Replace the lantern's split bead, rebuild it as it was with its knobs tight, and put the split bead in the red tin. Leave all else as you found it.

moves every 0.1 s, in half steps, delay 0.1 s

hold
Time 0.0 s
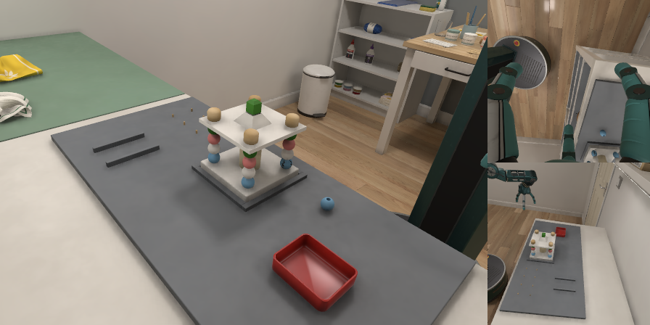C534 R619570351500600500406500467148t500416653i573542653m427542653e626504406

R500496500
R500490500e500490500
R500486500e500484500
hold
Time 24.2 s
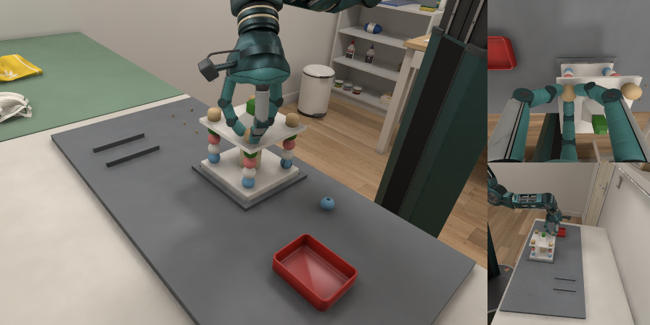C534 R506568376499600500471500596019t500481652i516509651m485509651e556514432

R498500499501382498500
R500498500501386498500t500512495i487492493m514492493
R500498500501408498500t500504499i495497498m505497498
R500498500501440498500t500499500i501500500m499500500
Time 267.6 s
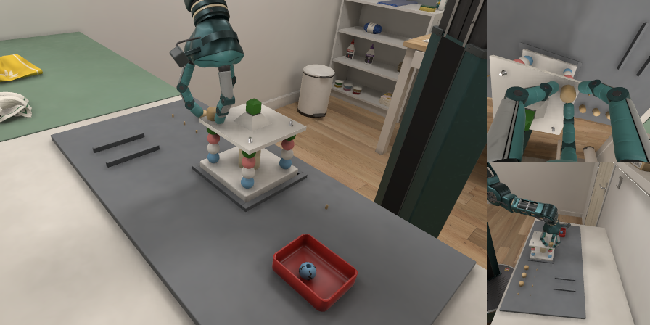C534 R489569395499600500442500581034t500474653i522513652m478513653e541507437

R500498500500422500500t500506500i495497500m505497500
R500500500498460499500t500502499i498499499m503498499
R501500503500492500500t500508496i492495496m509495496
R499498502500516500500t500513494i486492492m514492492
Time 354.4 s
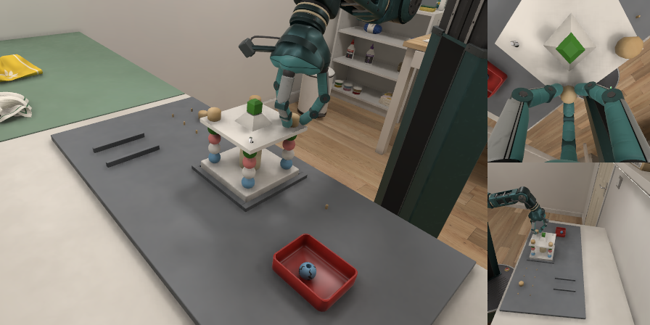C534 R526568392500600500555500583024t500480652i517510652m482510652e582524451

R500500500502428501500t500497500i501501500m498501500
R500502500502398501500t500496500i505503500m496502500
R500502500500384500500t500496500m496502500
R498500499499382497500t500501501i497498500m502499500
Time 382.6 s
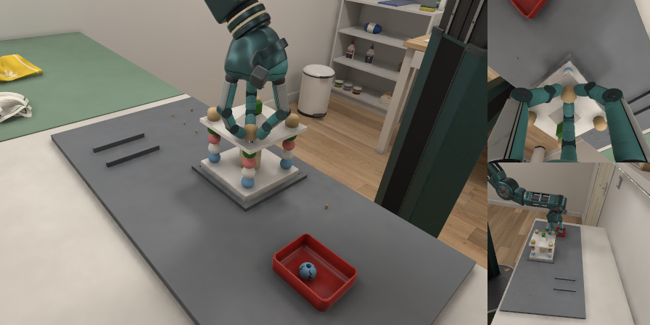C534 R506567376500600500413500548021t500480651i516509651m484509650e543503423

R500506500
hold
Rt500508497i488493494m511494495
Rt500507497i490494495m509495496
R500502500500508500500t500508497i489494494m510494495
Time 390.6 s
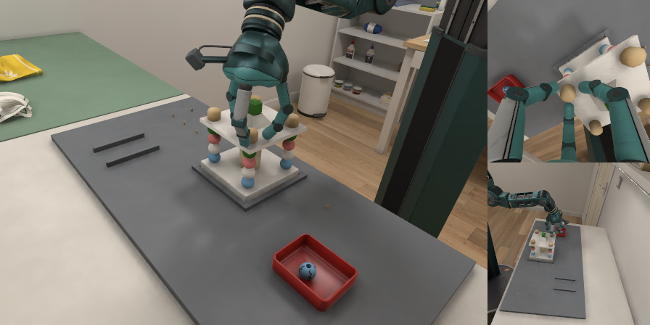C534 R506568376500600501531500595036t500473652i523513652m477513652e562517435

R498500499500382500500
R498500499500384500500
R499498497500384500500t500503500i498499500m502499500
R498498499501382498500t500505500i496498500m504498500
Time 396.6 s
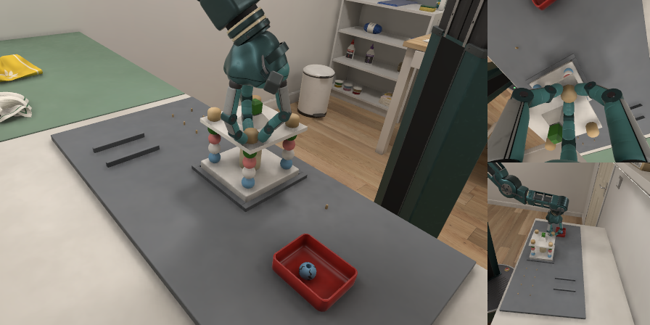C534 R506568376500600500405500530021t500481652i517510652m484509652e541500421

hold
hold
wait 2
R498496499
hold
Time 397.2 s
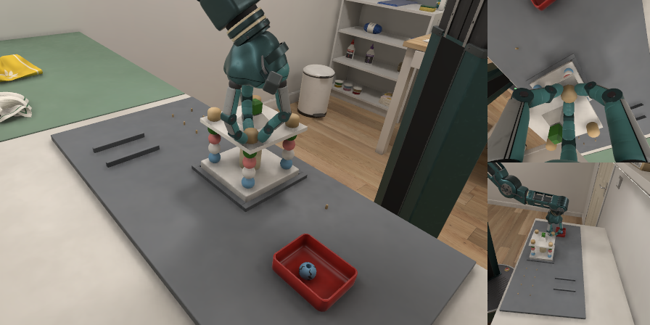C534 R506568376500600500405500531021t500481652i517510652m484509652e541501421

hold
hold
R498496499499546502500
R498496499499592502500
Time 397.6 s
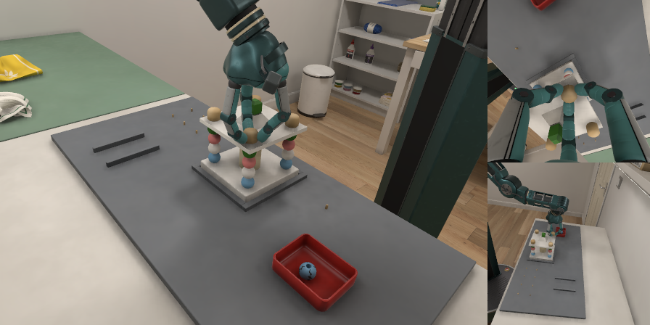C534 R506568376500600500406500533021t500481652i516510652m484509652e541500421

R499498502500616500500
R499498502500618500500t500510495i486493493m514493492
R499498502500618500500t500512494i485492492m516492491
R500498500499616502500t500513494i483491491m518491490
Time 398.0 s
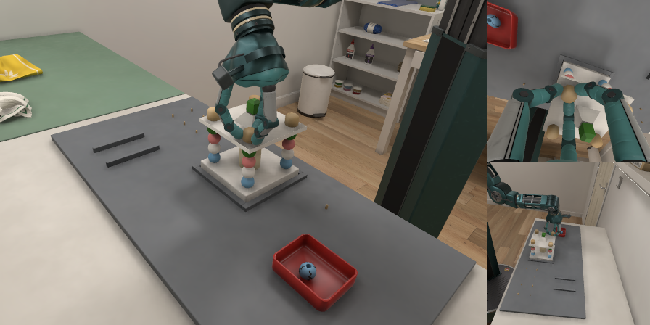C534 R506568376500600500460500591020t500481651i516510652m484509652e551511429

R500498500499616502500m518491490
R500500500499612502500t500510496i487493493m514493493
R500498500499590502500t500503499i495498498m505498498
R500498500500560500500t500499500i501500500m499500500
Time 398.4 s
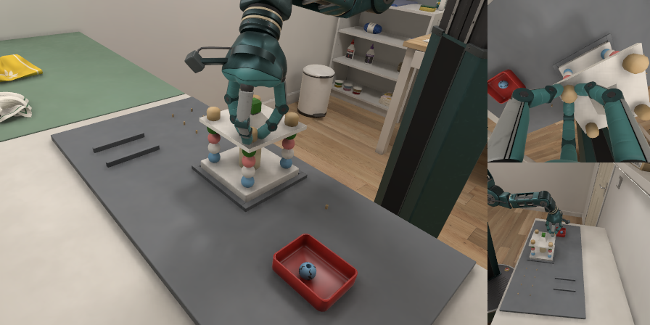C534 R506568376500600500538500593020t500482651i517510652m484509652e562517434

R500500500500514500500t500499500i501501500m499501500
R500500500500470500500t500498500i501501500m499501500
R499500502500428500500t500498499i502501499m499501499
R499500502501398498500t500495500i504502500m496503499
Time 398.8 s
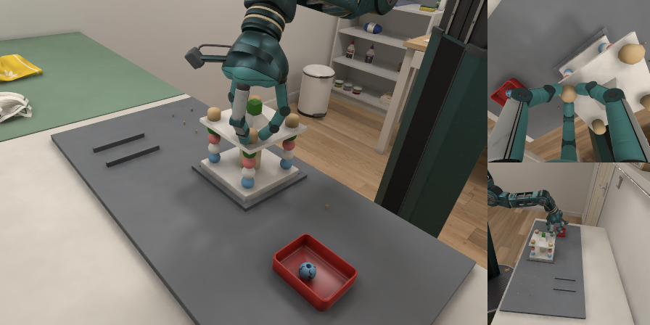C534 R506568375499600500538500592025t500479652i518510652m482511653e563518434

R499502502501384498500i504502500m495503499
R498500499500382500500t500496501i504502501m496502501
R498500499498384499500m498501501
R501498498498384499500t500502501i499499501m501499501
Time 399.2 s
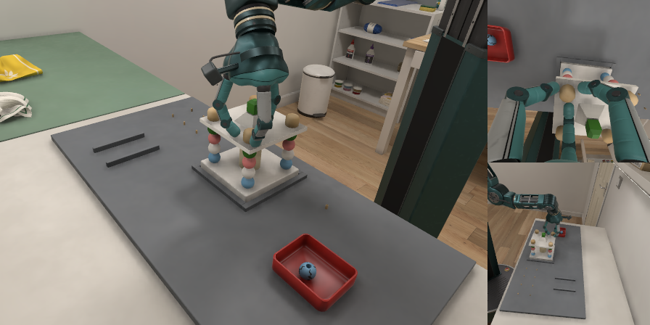C534 R506568376499600500460499591035t500474652i522513652m477513652e554513431

R500498500500382500500t500504500i496498500m504498500
R500500500500388500500t500505500m505497500
R501498498501422498500t500505500i495497500m505497500
R501498498501460498500t500505500i496498500m505497500
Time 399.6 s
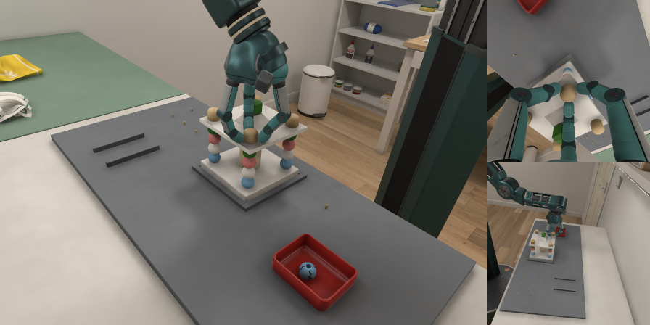C534 R506568376499600499406500535028t500478652i519511652m481511653e543503423

R500500500500492500500t500502500i498499500m502499500
R499500502500518500500t500504498i495497497m506497497
R499500502500558500500t500510495i488493493m513493493
R500500500500594500500t500515492i482490489m519489488
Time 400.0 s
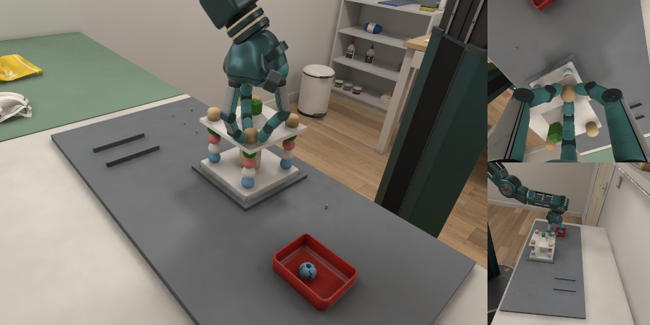C534 R506568376500600500406500535022t500480653i517510652m483510652e541500421

R500500500500614500500i484491491m517490490
R500500500500618500500
R500500500499616502500
R500500500499616502500
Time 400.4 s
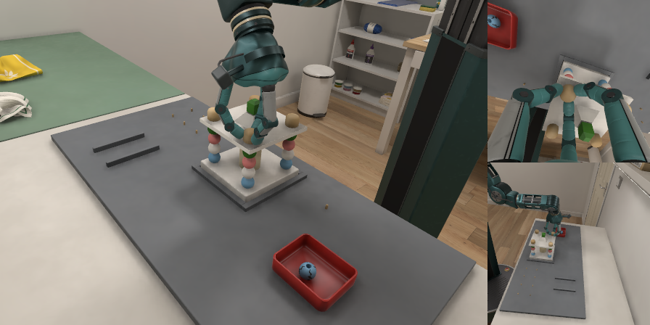C534 R506568376500600500460500591020t500481652i515509651m484509651e551511429

R500500500499618502500
R500500500500612500500t500511495i489493494m512492493
R498500499497590501500t500504498i496498498m504497498
R498500499497558501500t500499500i501500500m499500500
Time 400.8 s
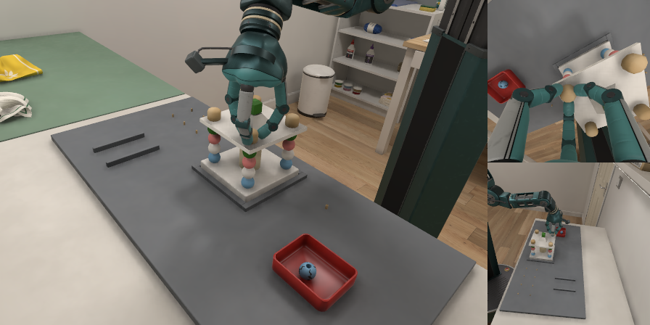C534 R506568376500600501538499593020t500481652i515509651m484509652e562517434

R498500499499514502500t500498500
R498500499502470501500t500498500i501501500m499500500
R500500500503428499500t500498500i502501500m499501500
R500502500501398498500t500495500i505503500m496502500
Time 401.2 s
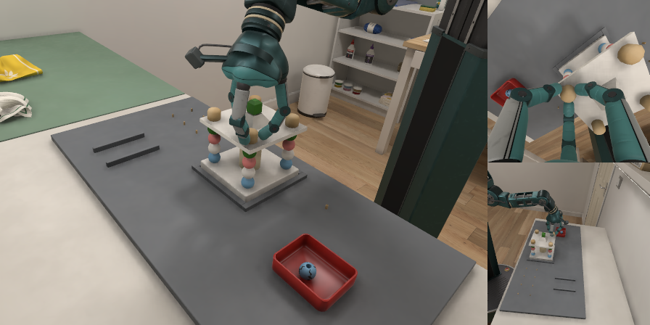C534 R506568376499600500538500592025t500478652i517510651m482510652e563518435

R500502500501386498500m495503500
R500500500498382499500i504502501
R500498500498382499500
R498498499498382499500t500502500i499500501m502499500
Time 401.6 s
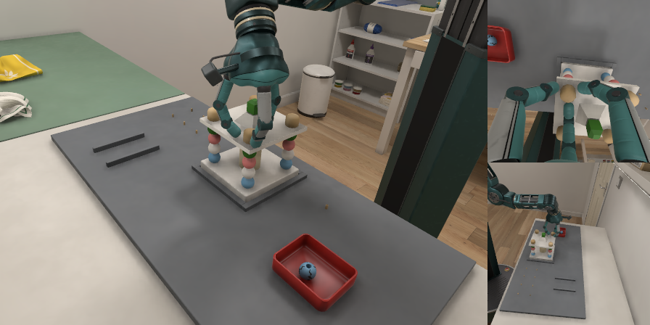C534 R506568376499600500459500591035t500474652i522513652m477513652e554513431

R498498499500384500500t500508500i497498500m505497500
R498500499500390500500t500504500i496498500m504498500
R501500498501422498500t500504500i496498500m504498500
R502498501501460498500t500499500i496498500m504498500
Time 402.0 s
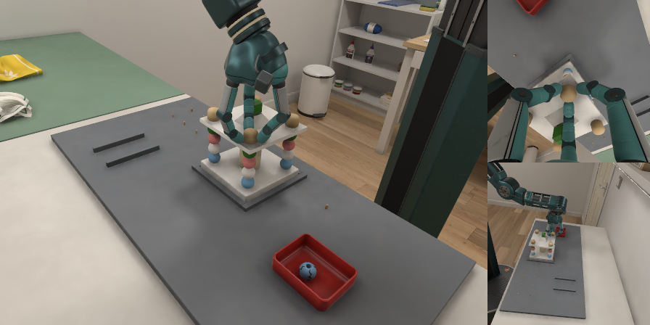C534 R506568376500600499406500535027t500479652i519511652m481511652e543503423

R502498501500492500500i496498500m504498500
R499500502500516500500t500503499i496497498m504498498
R499502502500558500500t500509496i489494494m510494494
R500500500500594500500t500514494i483490490m516491490
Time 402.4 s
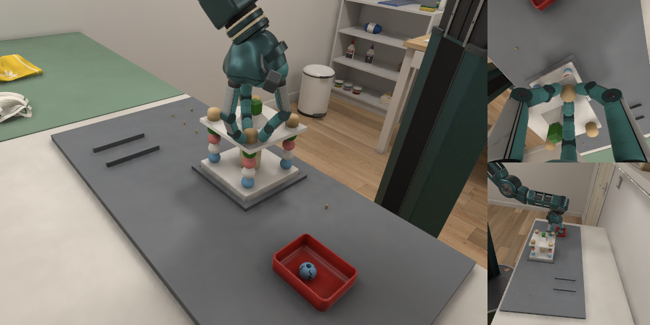C534 R506568376500600500406500535023t500479652i517510652m484510652e541500421

R502500501500614500500t500512494i486492492m513492492
R500500500499618502500t500513495i485491492m515492492
R500498500499618502500t500513494i484491491m515491491
R500498500500616500500
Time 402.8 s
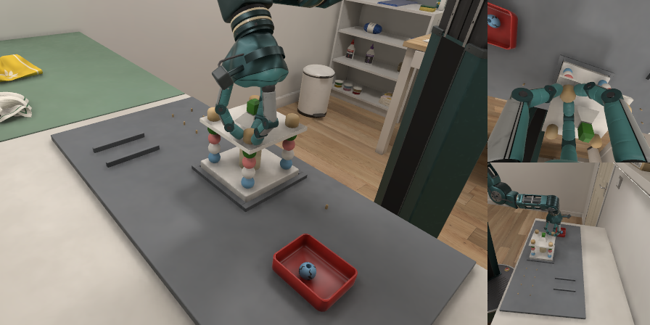C534 R506568376500600500460500591020t500481651i515509651m485509651e551511429

R500500500500616500500
R500500500500612500500t500510496i488493494m512493494
R498498499499590502500t500503499i496498498m504498498
R498498499499560502500t500499500i501500500m499500500
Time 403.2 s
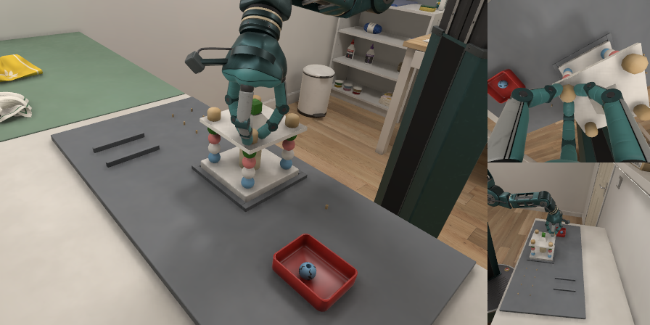C534 R506568376500600500537499593020t500481652i515509651m484509651e562517434

R498500499499514502500t500499500i501501500
R498500499500478500500t500498500i501501500m499501500
R500500500500474500500t500498500i502501500
R500500500t500496500i503502500m497502500
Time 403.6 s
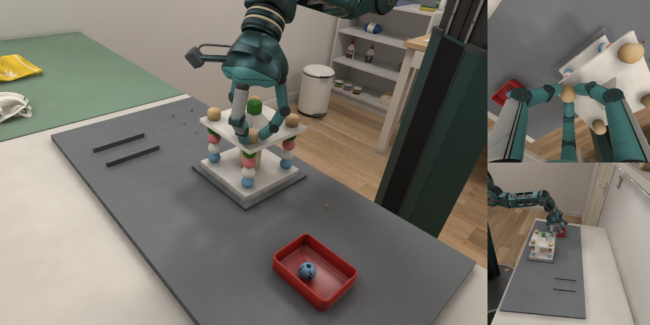C534 R506568376499600500543500590025t500478652i517510652m482511652e564518435

Rt500497500m498501499
Rm498501499
Rt500499500i503501500m498501500
Rt500499500m498501501
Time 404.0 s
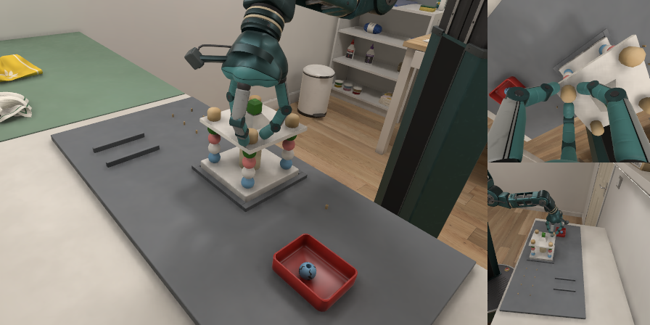C534 R506568376499600500541501591031t500475652i520512652m480512651e563518435

R500502500t500498500i502501500m498501501
R502504501i502501501m498501501
hold
hold
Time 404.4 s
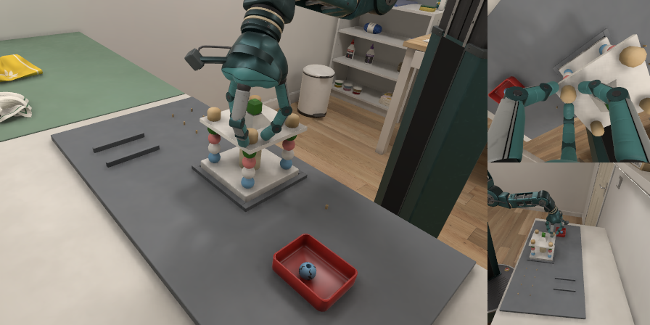C534 R506569376499600500541500591036t500473652i523513652m478513652e563518435

Rt500500501
hold
R500500500501474498500
R500500500503430499500
R500500500500396500500
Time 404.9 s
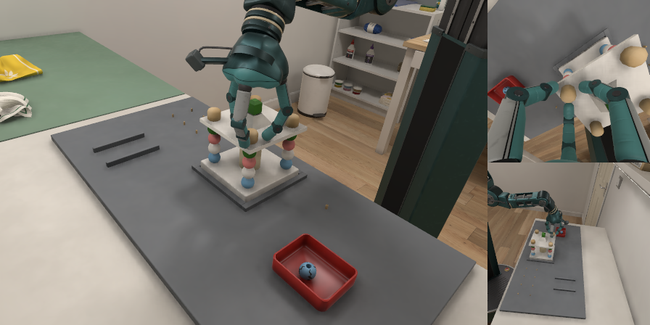C534 R506569376500600500535500594037t500473653i523513653m477513652e563518435

R498500499498384499500
R497500501498382499500
R498498499500384500500
R498498499500384500500t500506500i495497500m504498500
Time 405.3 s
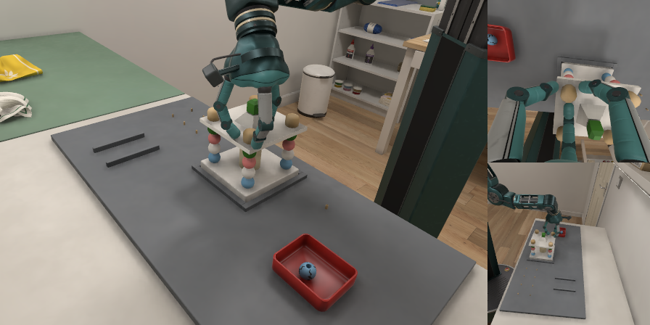C534 R506569376499600500459500591037t500473653i523513653m477513652e553512431

R499498497500384500500
R500500500501404498500t500506500i495497500m504498500
R500498500501440498500t500505500i495497500m504498500
Rm504498500
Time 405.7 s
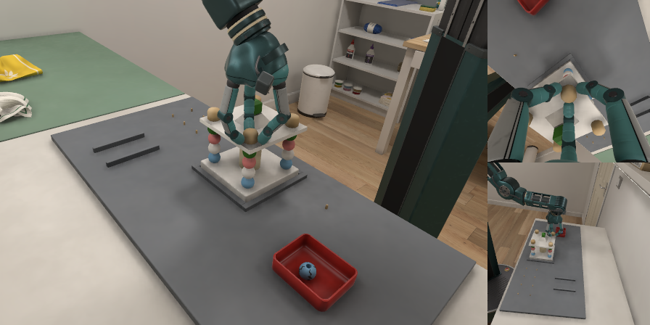C534 R506569376500600500407500536027t500479653i519511653m480511652e542501422

R502500501500502500500t500503498i496498498m502499499
R501500503500536500500t500507496i492495495m506496496
R499500502500578500500t500511495i487493493m511494494
R499500502500608500500t500511495i485491492m512493494
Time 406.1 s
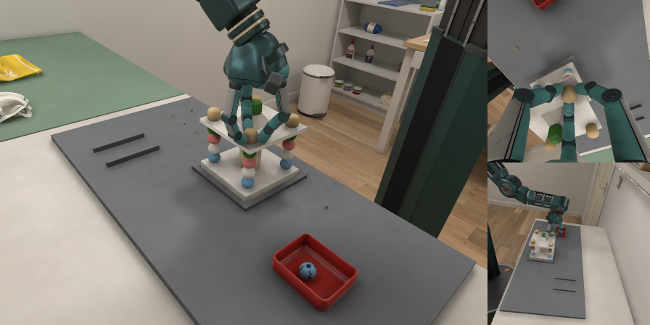C534 R506569375500600500406500535022t500481652i517510653m483510652e542501421

R499500502499618502500t500513494i484491491m514492493
R501498503499620502500t500514494i482490490m516491492
R501498503499620502500t500514493i482489489m516491491
R501500503500620500500
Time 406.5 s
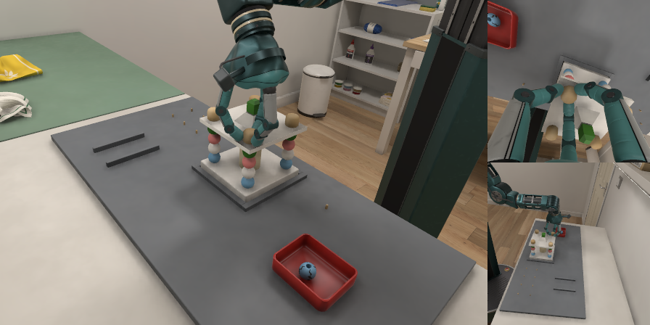C534 R506569375499600501458499591020t500482652i516509652m484509651e552512430

R501500503500620500500t500514493
R501500503497604501500t500507497i490494495m508495496
R501498503497578503500t500500501i500500501m501500500
R499498502t500499500i501501500m499500500
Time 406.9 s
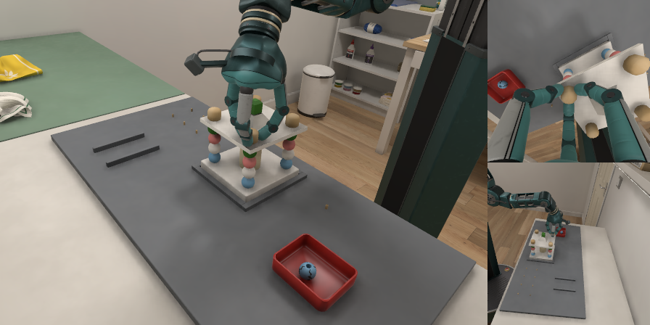C534 R506569375501600501537499593020t500482652i516509652m484509651e562517434

R499498502499494502500t500499500i501501500m499501500
R499500502502448501500t500499499i502501499m499501499
R499500502502412501500t500498499m498501499
R500500500500390500500t500494499i505503500m495503500
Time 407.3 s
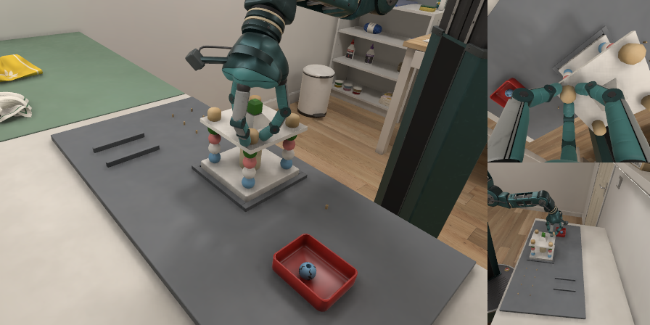C534 R506569376500600500538500593025t500479653i518510652m482511652e563518435

R498500499498384499500t500494499m494503501
R498498499498382499500t500496500m497502501
R498498499500382500500
R498500499500382500500t500505500i496498500m504498500
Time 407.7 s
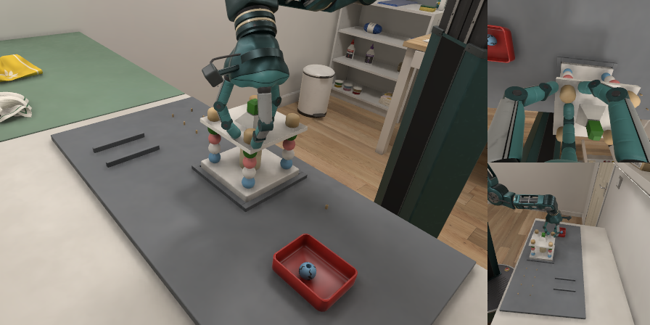C534 R506569376499600500460500592037t500473652i522513652m477513652e553512431

R499500497500384500500t500511500m508495500
R501498498501404498500i496498500m504498500
R501498498501442498500t500501500i496498500m504498500
Rt500497500i496498500m503498500
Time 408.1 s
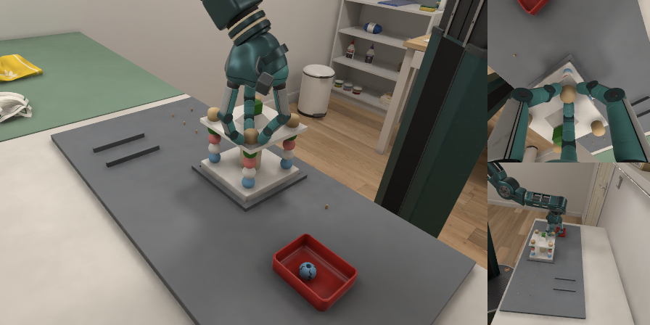C534 R506569375500600499407500536026t500479653i519511652m482510652e542502422

R499498502500502500500t500505498i496498498m504497498
R499500502500536500500t500511496i491495495m510494495
R499502502500578500500t500515495i486492492m515492492
R499500502499606502500t500511496i488493494m512493494
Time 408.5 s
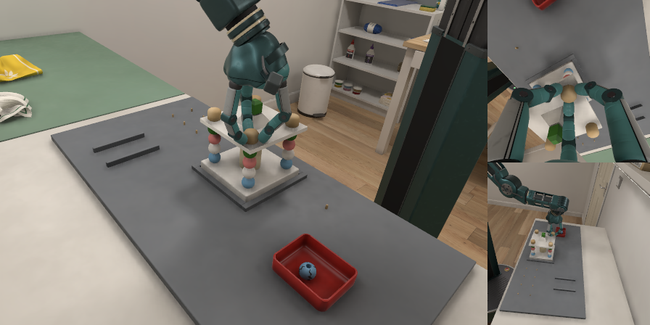C534 R506569376500600500406500535022t500480652i517510652m484509652e542501421

R499500502499616502500t500512495i487492493m513492493
R499500502500618500500t500514493i485491491m515492491
R499500502500618500500t500515493i483490490m517491490
R499500502499618502500
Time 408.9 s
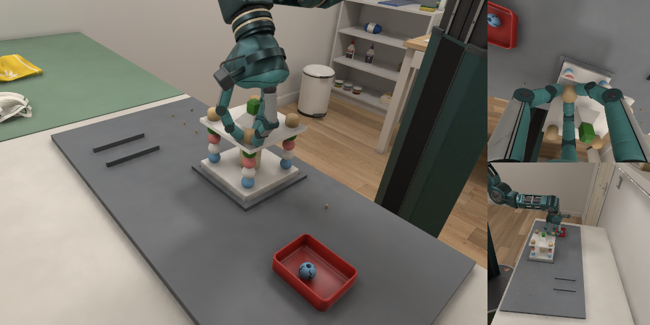C534 R506569376500600500459500591020t500481652i516509652m484509651e552512430

R499500502499618502500
R499500502499604502500t500508497i491495496m509495496
R499500502499578502500t500499500i500500501m501500500
Ri501500500m499500500
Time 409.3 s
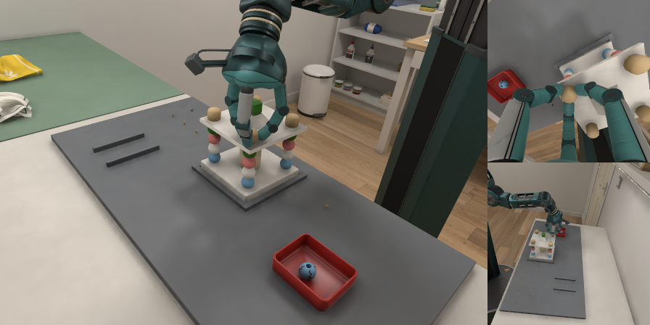C534 R506569375501600500537500593020t500481652i516509652m484509651e562517434

R499500502502492501500t500499500i501501500m499501500
R499500502502448501500t500499499i502501499m499501499
R499500502502412501500t500498499i502501499m498501499
R499500502500390500500t500494500i504503500m495503500
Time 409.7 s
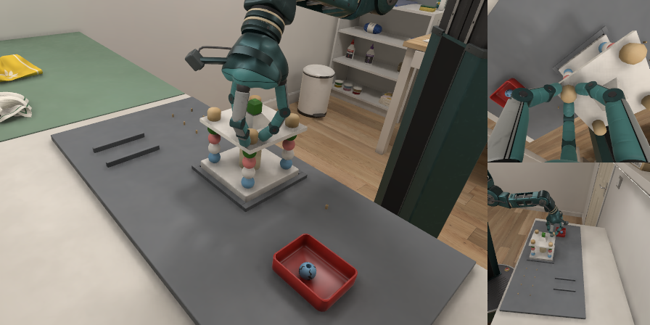C534 R506569376500600501538500592025t500479653i518510652m482510652e563517434

R498500499498382499500t500494500
R498500499498382499500t500496500i503502501
R499500497500382500500t500499500
R498498499500384500500t500506500i497498500m503498500
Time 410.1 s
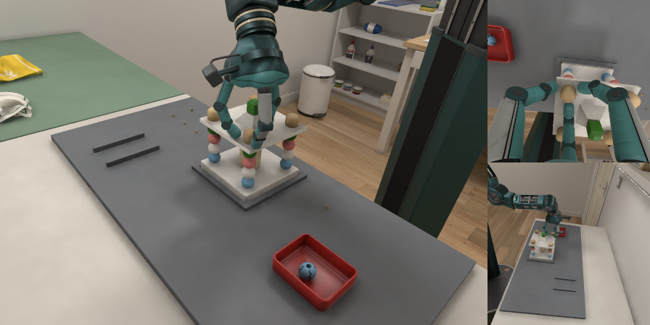C534 R506569376499600500460500591036t500473652i522513652m478513652e553512431

R499498497501384498500t500510500i496498500m507496500
R500498500501404498500t500505500m503498500
R503498499501440498500t500502500i496498500m504498500
Rt500498500i496498500m503498500
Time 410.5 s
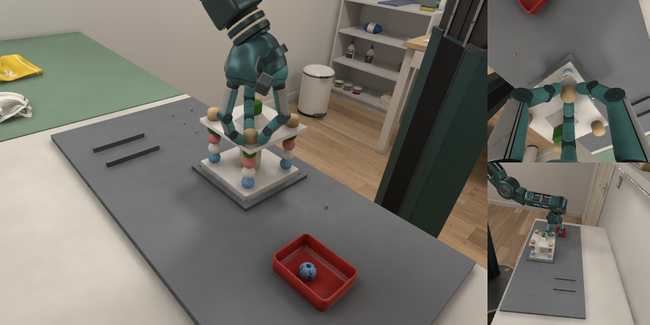C534 R506569376500600500407500536026t500479653i519511652m482510652e542501421

R500500500500502500500t500501500i499499500m501499500
R499500502500512500500t500506498i494496497m507496497
Rt500512495i487492493m514492493
Rt500515493i482489489m518490489
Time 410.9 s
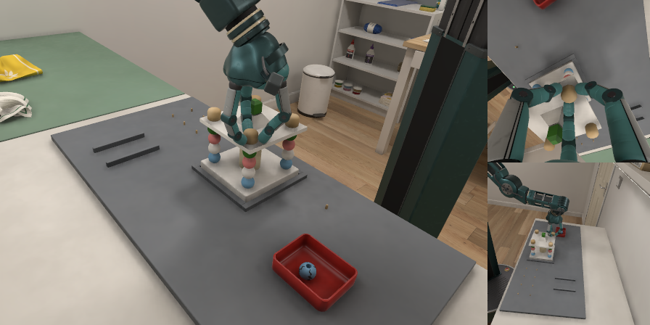C534 R506569376500600500405500530023t500480652i518510652m483510652e541500420

Rt500512495i485491492m514492492
Rt500509496i488493494m511494494
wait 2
R498498499
hold
R498496499
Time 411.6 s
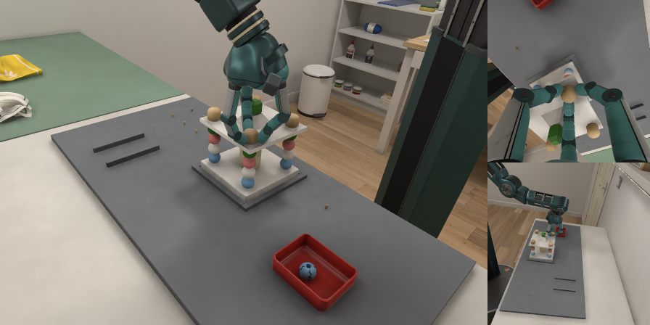C534 R506569376500600500405500531021t500481652i517510652m484509652e541500421

hold
hold
R498498499499546502500
R498498499499594502500t500511495i487492493m513493493
R499498502500616500500t500509496i489493494m511494494
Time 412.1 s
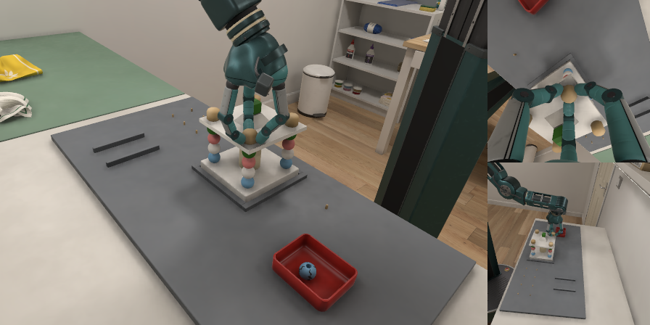C534 R506569376500600500414499550021t500481652i516509652m484509652e542502422

R499498502498616499500t500511495i487492493m513493493
R498498499499618502500t500512495i485491492m515492492
R500500500499618502500t500514493i483490490m517491490
R500500500499618502500
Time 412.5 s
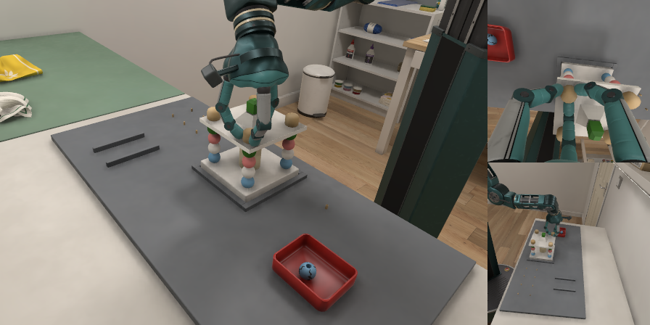C534 R506569376500600501480499598020t500482652i516509652m484509652e554513431

R500500500499612502500t500510495i487493493m513493493
R498498499499590502500t500503499i496497498m504498498
R499498502498558499500t500499500i501500500m499500500
R499500502500512500500t500498500m499501500
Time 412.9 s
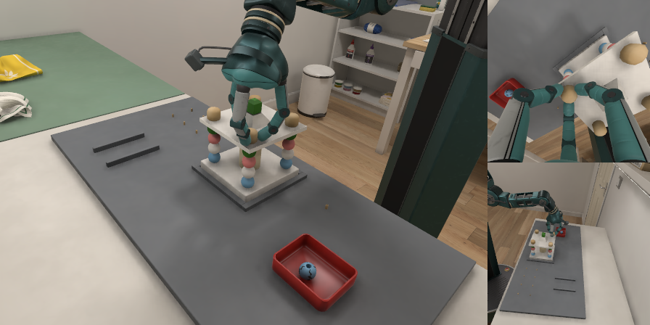C534 R506569375499600500548500588022t500481652i517510652m483510652e563518434

R500500500500470500500t500498500i501501500m499501500
R499500502502428501500t500498500i502501500m499501500
R499500502500400500500t500495500i505503500m496502500
R500502500501386498500m496503500
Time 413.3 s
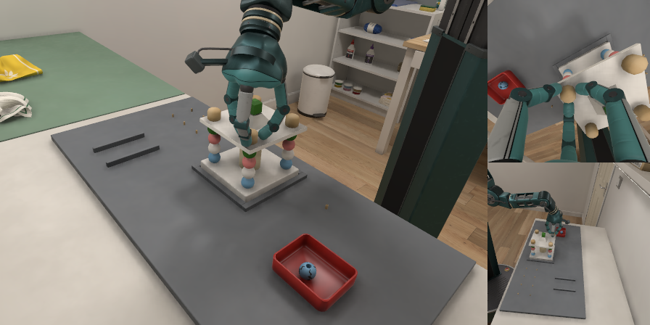C534 R506569376499600501521499598027t500478652i519511652m481511652e562517434

R498500499501382498500t500496500
R498500499500382500500
R498500499498382499500t500502500i498499500m502499500
R500500500498384499500t500508500i497498500m506497500
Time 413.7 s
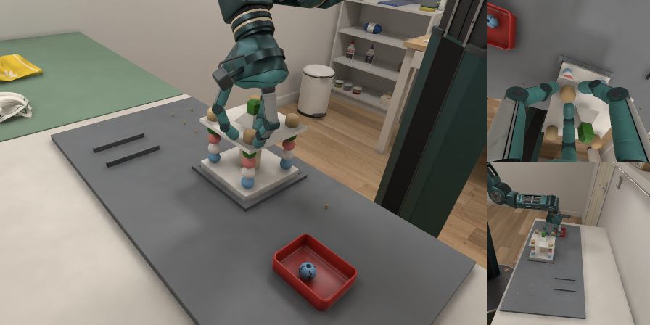C534 R506569376499600500441499581036t500474652i522513652m477513652e551511429

R501498498501390498500t500507500m503498500
R503498499501422498500i497498500m504498500
R500496500500460500500t500499500i497498500m504498500
R500500500500492500500t500498500i497498500
